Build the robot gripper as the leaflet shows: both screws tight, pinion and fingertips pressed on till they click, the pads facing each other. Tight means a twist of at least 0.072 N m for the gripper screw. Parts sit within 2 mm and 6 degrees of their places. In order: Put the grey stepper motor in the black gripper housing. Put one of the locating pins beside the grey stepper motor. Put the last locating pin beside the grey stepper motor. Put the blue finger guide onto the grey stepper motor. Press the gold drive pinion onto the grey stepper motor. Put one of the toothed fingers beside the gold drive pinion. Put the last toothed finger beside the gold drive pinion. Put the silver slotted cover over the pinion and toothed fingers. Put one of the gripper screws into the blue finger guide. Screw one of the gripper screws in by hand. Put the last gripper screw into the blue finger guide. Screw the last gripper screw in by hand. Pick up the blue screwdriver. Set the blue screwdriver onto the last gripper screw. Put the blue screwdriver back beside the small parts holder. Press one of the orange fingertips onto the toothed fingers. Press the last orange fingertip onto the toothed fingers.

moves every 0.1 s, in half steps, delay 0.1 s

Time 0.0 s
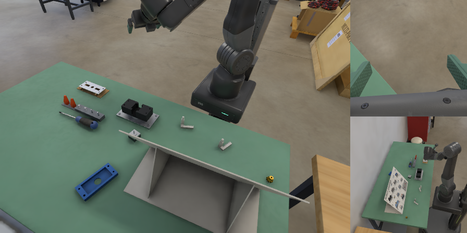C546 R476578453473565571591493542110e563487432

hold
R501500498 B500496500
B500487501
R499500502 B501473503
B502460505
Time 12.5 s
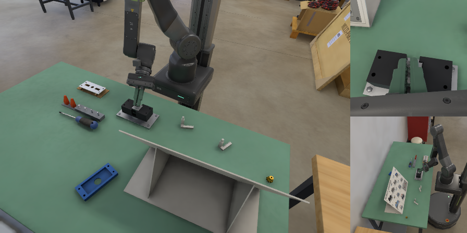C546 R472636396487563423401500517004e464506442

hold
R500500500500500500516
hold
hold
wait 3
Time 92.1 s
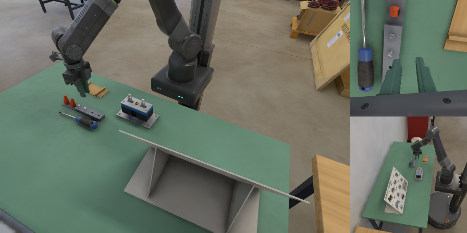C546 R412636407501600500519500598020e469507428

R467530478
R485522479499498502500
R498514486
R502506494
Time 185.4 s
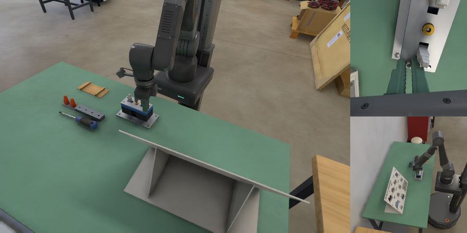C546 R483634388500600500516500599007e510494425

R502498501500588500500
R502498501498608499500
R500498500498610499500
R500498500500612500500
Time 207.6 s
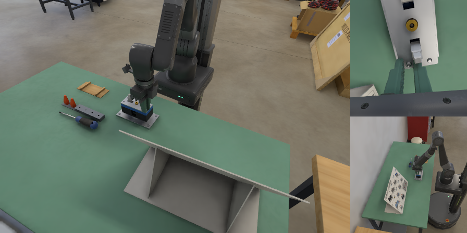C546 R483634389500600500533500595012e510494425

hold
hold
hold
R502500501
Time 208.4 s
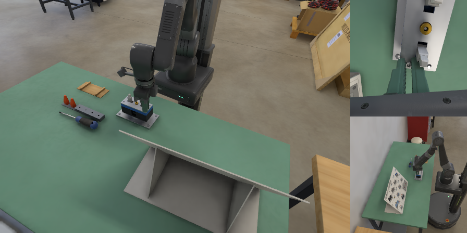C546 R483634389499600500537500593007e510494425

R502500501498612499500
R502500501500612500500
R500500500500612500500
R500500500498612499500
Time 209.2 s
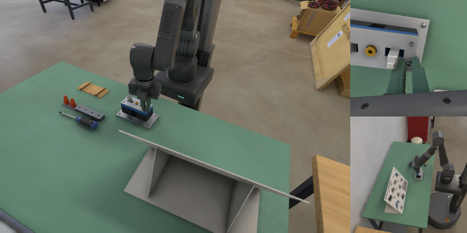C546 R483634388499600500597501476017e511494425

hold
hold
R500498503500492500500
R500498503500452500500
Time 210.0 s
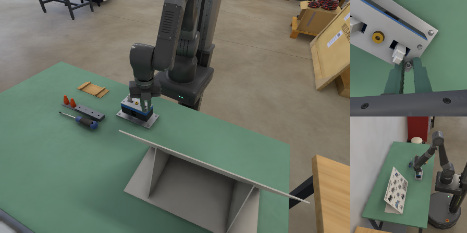C546 R483634388500600500592500539012e510494425

R500498503500388500500
R502500501500388500500
R502500501500396500487
R500500500499434502500
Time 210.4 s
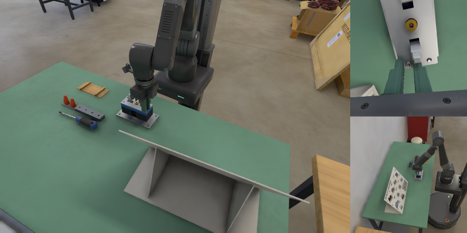C546 R483634388500600500533500595012e510494425

hold
hold
R499498502500500500500
hold
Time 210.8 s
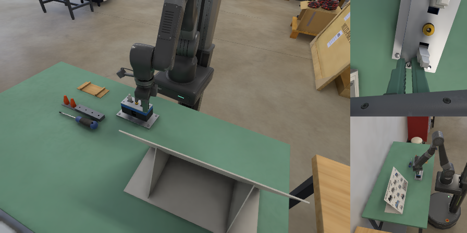C546 R483634388500600499514501599008e510494425

R499498502500508500500
R499498502500548500500
R500498500500588500500
R500498500500608500500
R500498500500612500500
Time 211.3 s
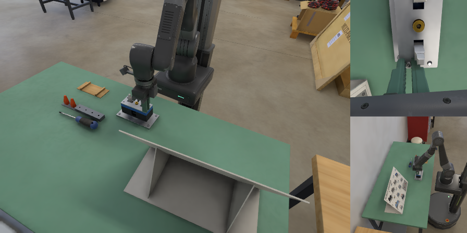C546 R483634388500600500555501584007e510494425

R500498500500612500500
R499498502500610500500
R499498502498612499500
R499498502498604499510
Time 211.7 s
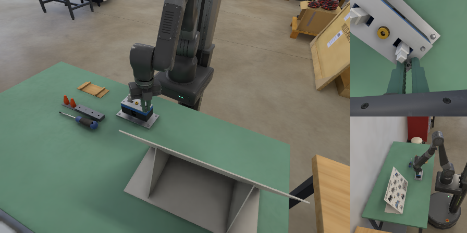C546 R483634388500600500599500515008e510494425

R499498502500566500505
hold
hold
hold
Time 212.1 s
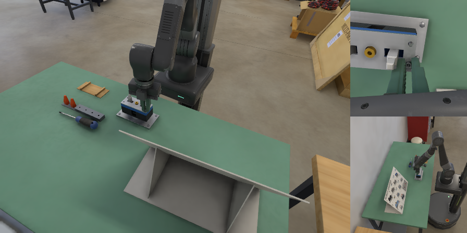C546 R483634388500600500597500476016e510494425

R502498501500500500500
hold
R502500501
hold
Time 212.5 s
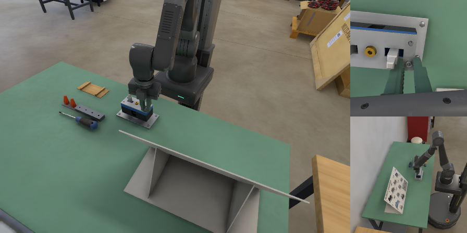C546 R483634388500600500597500476013e510494425

hold
hold
R500500503500454500500
R500500503500406500500
R499498502500390500500
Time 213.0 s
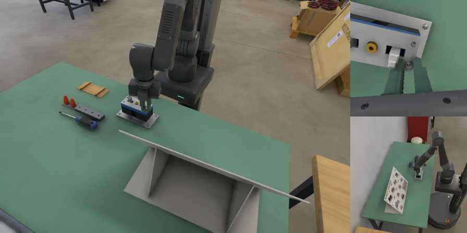C546 R483634389500600500600500509013e510494425

R500498500500388500500
R500500500500388500500
R502500501499388502500
R500500503499388502500
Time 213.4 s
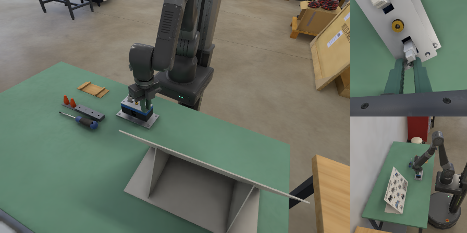C546 R483634388500600500560500580013e510494425

R500498503500396500487
R500498500500436500500
R500500500500476500500
hold
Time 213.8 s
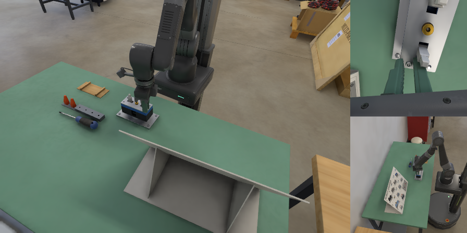C546 R483634388500600500514500599011e510494425

hold
hold
R499498502500508500500
R499498502500548500500
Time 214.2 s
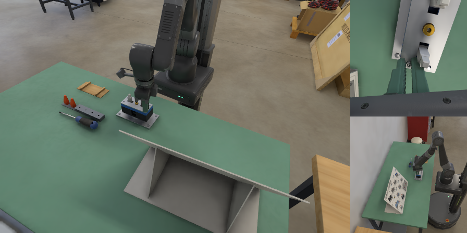C546 R483634388500600500516500599007e510494425

R499498502500588500500
R500498500500608500500
R500498500500612500500
R500498500500612500500
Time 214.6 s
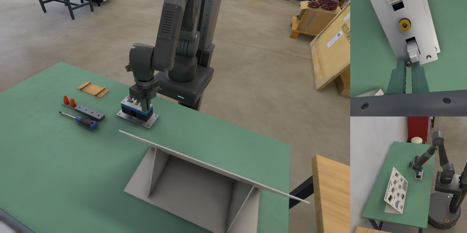C546 R483634388500600500578500562007e510494425

R500498500500612500500
R499498502500612500500
R499498502500604500510
R499498502500564500505
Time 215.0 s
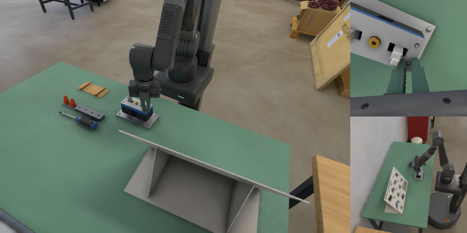C546 R483634388500600500599500486007e510494425

R500498500499524502500
hold
hold
R500500503
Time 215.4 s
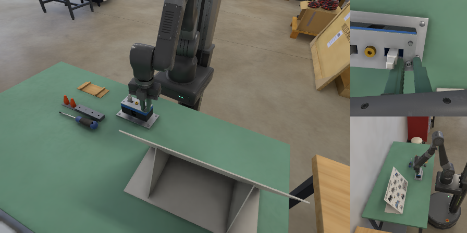C546 R483634388499600500597501475012e511494425

R500500503500492500500
R500500503500452500500
R502498501500410500500
R500498500500392500500
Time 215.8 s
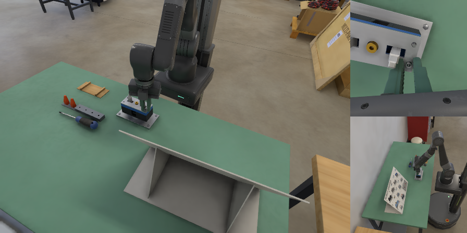C546 R483634389500600500600500510012e511494425

R500500500500390500500
R499500502500388500500
R500500503500388500500
R500498503500388500500
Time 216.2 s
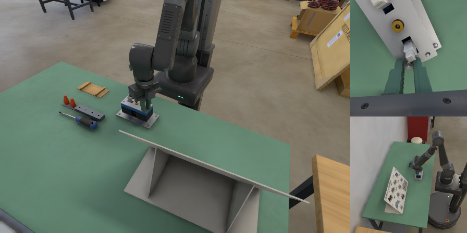C546 R483634388500600500560500580012e510494425

R502498501502396501487
R500500500499434502500
hold
R499500502500498500500
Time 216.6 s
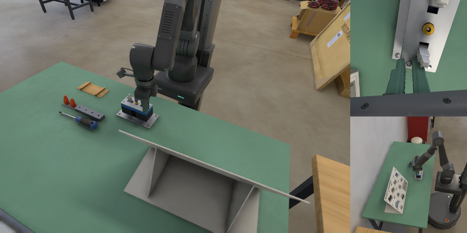C546 R483634388500600499514501599008e510494425

R499498502500508500500
R499498502500546500500
R499498502500588500500
R499498502500608500500
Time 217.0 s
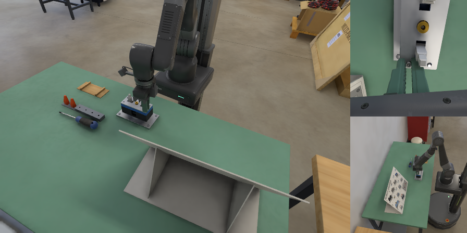C546 R483634388500600500546501589007e510494425

R499498502500612500500
R499498502500612500500
R500498503500612500500
R500498503500612500500
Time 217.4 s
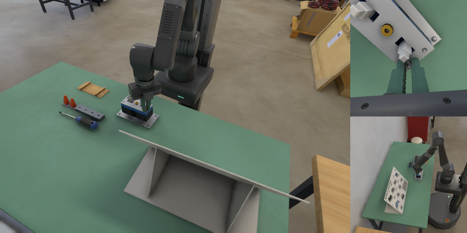C546 R483634388500600500597500526007e510494425

R500498503500604500510
R500498503500566500505
R500498503500524500500
hold
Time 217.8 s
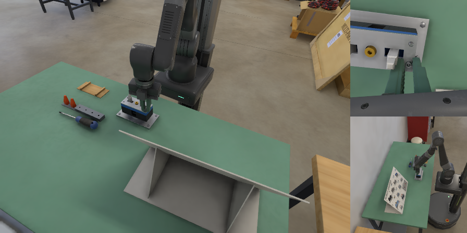C546 R483634389499600500597500476017e511494425

R500500500
R500500500
hold
hold
R502500501500454500500
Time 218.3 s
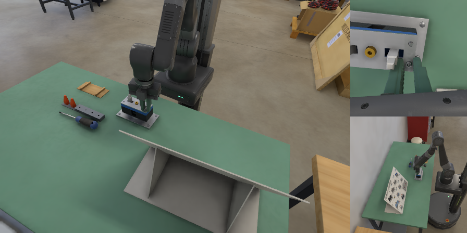C546 R483634389500600500597500476012e510494425

R500500500500408500500
R499500502500390500500
R500500503500388500500
R500500503500388500500
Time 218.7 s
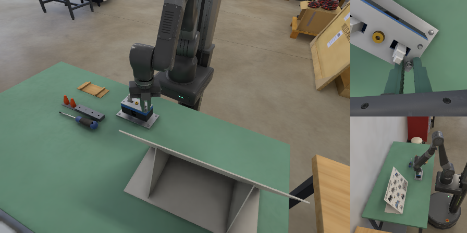C546 R483634388500600500592500539012e510494425

R500500500500396500487
R500500500500434500500
hold
hold
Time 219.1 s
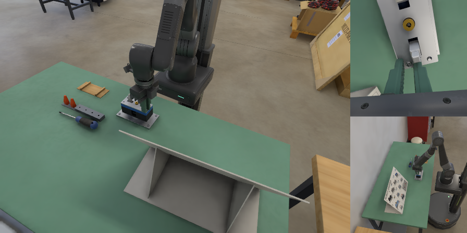C546 R483634388500600500553500585012e510494425

R499500502500500500500
hold
R499500502500506500500
R499500502500544500500
R499500502500582500500
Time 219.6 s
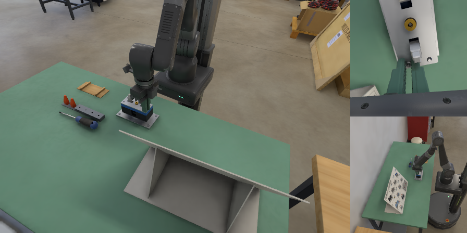C546 R483634388500600500558500582007e510494425

R499500502500596500500
R500500503500594500500
R502500501500586500500
R500500500500578500500
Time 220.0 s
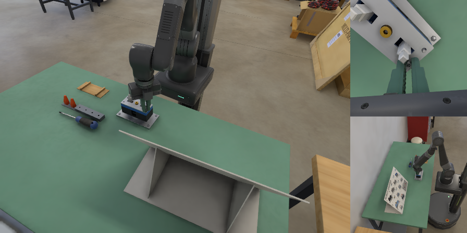C546 R483634389500600500596500527007e510494425

R500500500500564500500
R500500500500552500500
R500500500500536500500
R499500502500522500510
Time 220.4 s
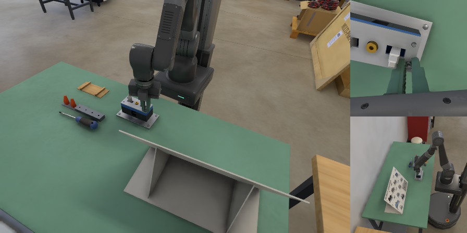C546 R483634388500600500598500482007e510494425

R500500503500510500505
hold
hold
R500500500
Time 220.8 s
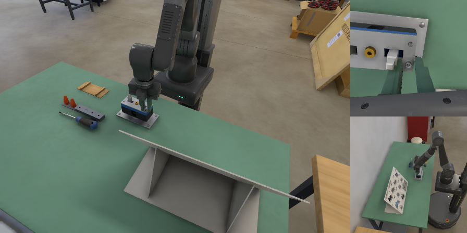C546 R483634389500600500597500476012e510494425

hold
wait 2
R500490503
R500476503
R499454502
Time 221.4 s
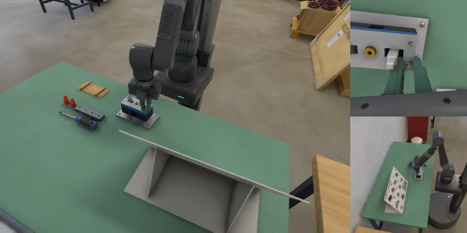C546 R483633389500600500597500476012e511493427

R496440499499504502500
R472446497501522508500
R446462495505542514537
R432480492504554518500
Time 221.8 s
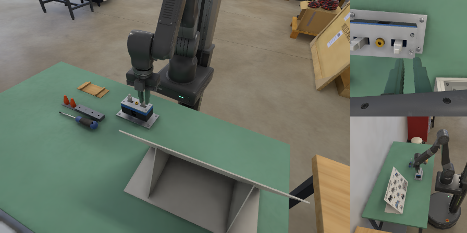C546 R479622388496600501594504465012e512491435

R429492492503558520500
R427498491501558523500
R426502493498556523500
R428504494495556524500
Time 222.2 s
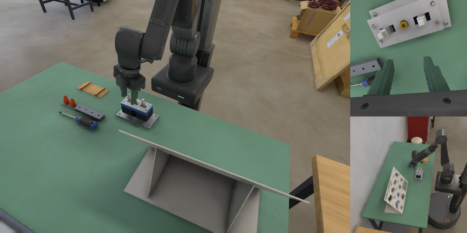C546 R463620386483598507569517430049e508493430

R428506494495556524500
R429510492494554525500
R427512491490554527500
R429516492487554528500
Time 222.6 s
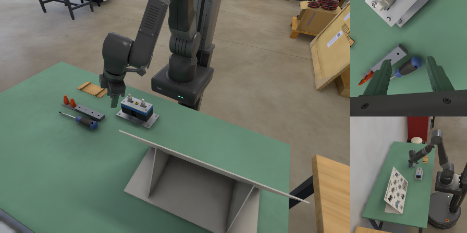C546 R447622385470595513531523408049e502497422

R429520492487552528500
R429528492484552528500
R430534493484550528500
R436544495483544527500
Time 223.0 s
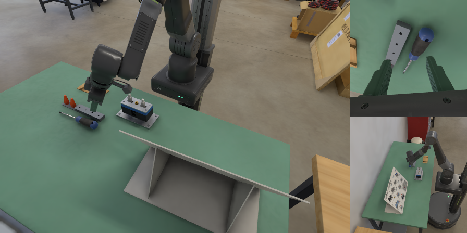C546 R432627383458589518488514402049e492504413

R445550494485538524500
R461552496487526518500
R478548499492514511500
R493534502496506505500
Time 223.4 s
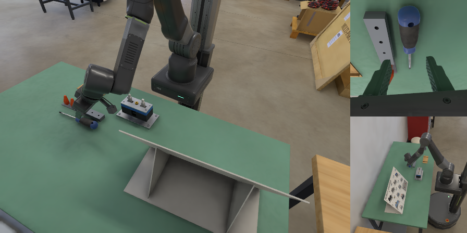C546 R421638382449584521463502407049e483513405

R497520500498502503500
R500510500
R502504501500500500500
hold
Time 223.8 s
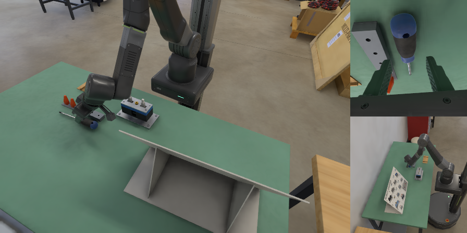C546 R420642382448583521461500408049e482515403

R502498501
hold
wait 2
R500502503
R499508504500502500500
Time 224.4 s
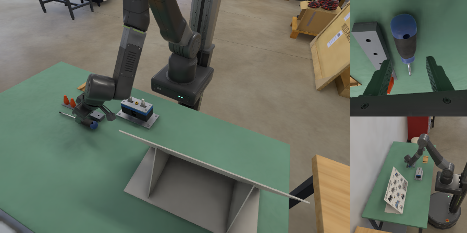C546 R420642382448583522461500408049e482515403

R499516504
R499522504
R500526503
R502528501
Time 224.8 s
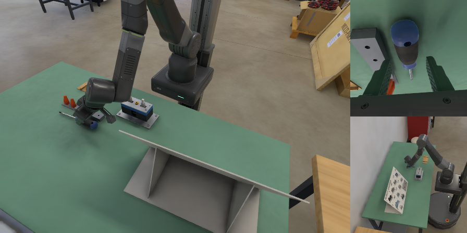C546 R420647382449583522461500408049e479518401

R502524501
R500518503
R500510503
R502506501
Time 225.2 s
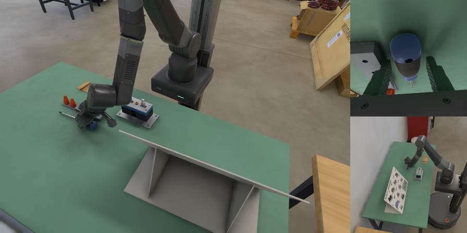C546 R420651382449583522460500408049e477521398

hold
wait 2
R502498501500500500460
R502498501500500500460
R502498501500500500460
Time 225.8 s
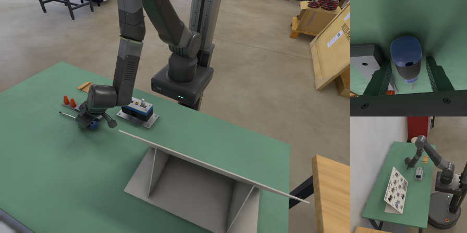C546 R420652382449583522461500408048e477521398

R502498501500500500460
R502498501500500500490
R502498501499500502490
R502498501499500502490
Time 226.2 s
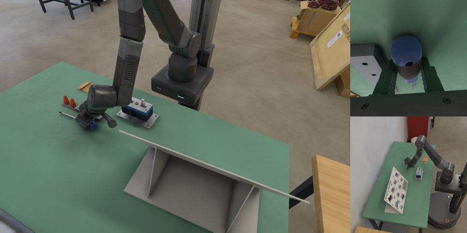C546 R420651382449583522461500408032e477521398

hold
hold
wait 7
R502488501
R502474501
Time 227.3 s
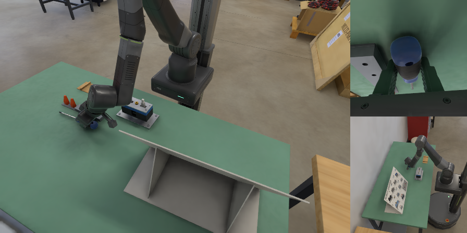C546 R420651382448583522461500408032e478521399

R503450502498502499500
R506430502
R513410499494502495500
R521398498489502492500
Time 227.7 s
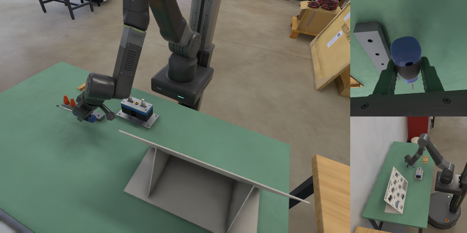C546 R421637382450584520459498409032e484511406

R534392498484504488500
R545396496479508482500
R556402494472510474500
R566408494465512470500
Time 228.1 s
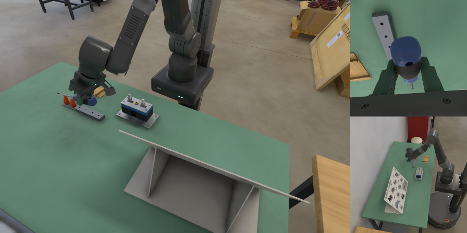C546 R430615381463593508454489412032e497497425

R578416495462514464500
R585428496461516459500
R588442495460516456500
R588454495460516453500
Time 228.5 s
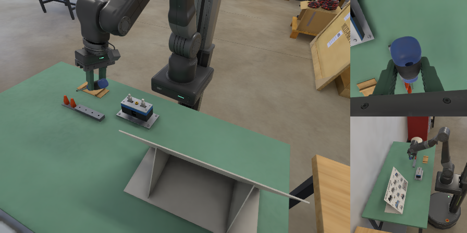C546 R447599380489598482440479423032e508489444

R588464498461516452500
R589472501464516451500
R588480505465514450500
R586486508466514448500
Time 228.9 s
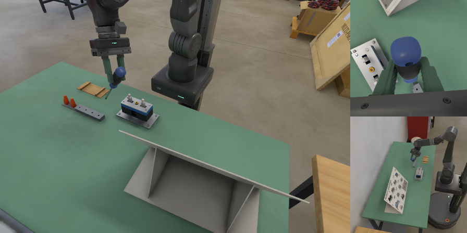C546 R467593380519587455425483436032e514487455

R578494512471512451500
R569502518475510457500
R553508526480508466500
R538512533487504473500
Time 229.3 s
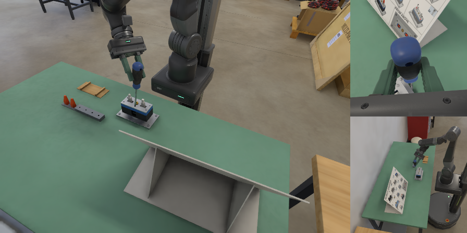C546 R481592383539567437417496444032e514487458

R521512528493502482500
R509510519
R503504510
R502502504500500500500
